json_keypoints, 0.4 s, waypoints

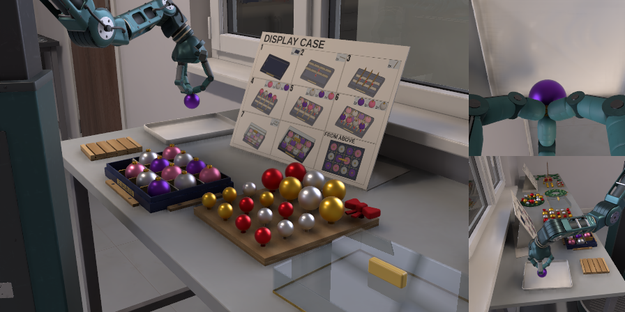R 485 -343 97, 0 0 -100, 8 100 0, 5, tips 0 -11 136, 9 5 136, -10 6 136. Base. Camera -1078 -404 449, 94 -3 -33, -4 -100 -3
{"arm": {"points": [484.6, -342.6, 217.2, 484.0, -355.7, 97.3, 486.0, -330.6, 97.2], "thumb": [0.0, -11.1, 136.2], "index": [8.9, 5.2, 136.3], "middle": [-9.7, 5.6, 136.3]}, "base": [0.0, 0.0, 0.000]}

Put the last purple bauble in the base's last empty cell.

{"arm": {"points": [393.8, -309.5, 229.2, 390.5, -318.9, 109.2, 396.1, -299.5, 109.2], "thumb": [0.0, -6.2, 133.1], "index": [2.9, 1.2, 131.3], "middle": [-3.8, 1.6, 131.3]}, "base": [0.0, 0.1, 0.000]}
